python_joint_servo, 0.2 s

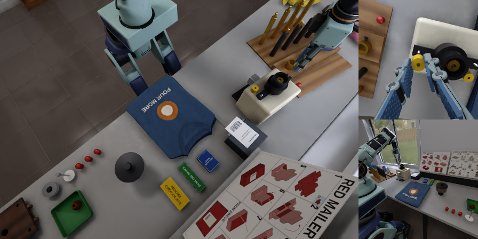R joints -2 61 55 53 -47 83 -157, 629 260 244, 1 -1 -100, 35 -94 1, 22. Torso joints 352. Base. Camera 651 -308 759, -29 22 -93, 68 73 -4
arm.servo_j([-0.039, 1.073, 0.953, 0.924, -0.818, 1.452, -2.744])
arm.gripper.move(0.022)
torso.move(0.352)
base.move(0.000, 0.000, 0.000)

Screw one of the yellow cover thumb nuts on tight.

arm.servo_j([-0.031, 1.092, 0.941, 0.956, -0.826, 1.406, -2.732])
arm.gripper.move(0.010)
base.move(0.000, 0.000, 0.001)
